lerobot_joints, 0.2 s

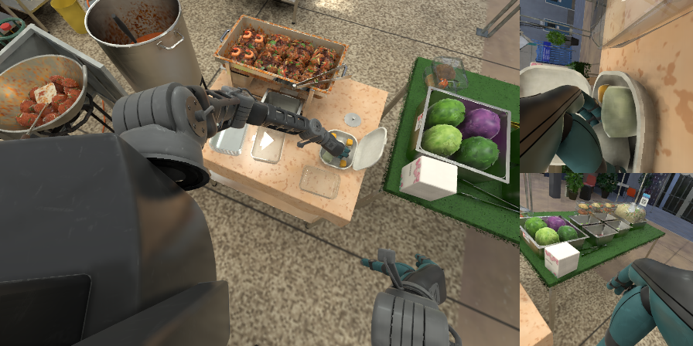R joints 51 27 -63 126 26 -95 84, 451 14 400, 4 28 -96, 100 -6 3, 96, tips 15 -12 123, 21 106 124, 4 106 125, -13 107 122. L joints 14 44 -37 56 133 -13 -142, 563 479 26, 55 38 -74, -58 81 -1, 60, tips 16 -10 124, 22 -84 126, 4 -86 125, -13 -80 122. Torso joints 452. Base. Camera 165 56 890, 3 36 -93, 100 -9 0
{"right_j1.pos": 51.0, "right_j2.pos": 27.2, "right_j3.pos": -62.7, "right_j4.pos": 126.3, "right_j5.pos": 26.4, "right_j6.pos": -94.8, "right_j7.pos": 83.6, "right_grip.pos": 100, "right_thumb_x.pos": 14.9, "right_thumb_y.pos": -12.0, "right_thumb_z.pos": 123.1, "right_index_x.pos": 21.1, "right_index_y.pos": 105.6, "right_index_z.pos": 124.2, "right_middle_x.pos": 3.9, "right_middle_y.pos": 106.3, "right_middle_z.pos": 125.3, "right_ring_x.pos": -12.5, "right_ring_y.pos": 106.7, "right_ring_z.pos": 121.6, "left_j1.pos": 14.5, "left_j2.pos": 43.8, "left_j3.pos": -37.0, "left_j4.pos": 55.6, "left_j5.pos": 133.0, "left_j6.pos": -12.7, "left_j7.pos": -141.8, "left_grip.pos": 62, "left_thumb_x.pos": 16.3, "left_thumb_y.pos": -9.9, "left_thumb_z.pos": 124.5, "left_index_x.pos": 21.6, "left_index_y.pos": -83.6, "left_index_z.pos": 125.6, "left_middle_x.pos": 4.3, "left_middle_y.pos": -85.8, "left_middle_z.pos": 125.3, "left_ring_x.pos": -12.5, "left_ring_y.pos": -79.6, "left_ring_z.pos": 121.6, "t1.pos": 452.1, "forward.pos": 0.0, "left.pos": 0.0, "turn_left.pos": 0.0}

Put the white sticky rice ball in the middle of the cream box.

{"right_j1.pos": 51.0, "right_j2.pos": 27.2, "right_j3.pos": -62.7, "right_j4.pos": 126.3, "right_j5.pos": 26.4, "right_j6.pos": -94.8, "right_j7.pos": 83.6, "right_grip.pos": 100, "right_thumb_x.pos": 14.9, "right_thumb_y.pos": -12.0, "right_thumb_z.pos": 123.1, "right_index_x.pos": 21.1, "right_index_y.pos": 105.6, "right_index_z.pos": 124.3, "right_middle_x.pos": 3.9, "right_middle_y.pos": 106.3, "right_middle_z.pos": 125.3, "right_ring_x.pos": -12.6, "right_ring_y.pos": 106.7, "right_ring_z.pos": 121.6, "left_j1.pos": 14.5, "left_j2.pos": 43.2, "left_j3.pos": -36.5, "left_j4.pos": 54.9, "left_j5.pos": 132.8, "left_j6.pos": -13.0, "left_j7.pos": -142.4, "left_grip.pos": 35, "left_thumb_x.pos": 17.2, "left_thumb_y.pos": -27.8, "left_thumb_z.pos": 122.5, "left_index_x.pos": 20.7, "left_index_y.pos": -72.4, "left_index_z.pos": 124.6, "left_middle_x.pos": 4.1, "left_middle_y.pos": -79.8, "left_middle_z.pos": 124.4, "left_ring_x.pos": -12.6, "left_ring_y.pos": -79.9, "left_ring_z.pos": 121.6, "t1.pos": 452.1, "forward.pos": 0.0, "left.pos": 0.1, "turn_left.pos": 0.0}
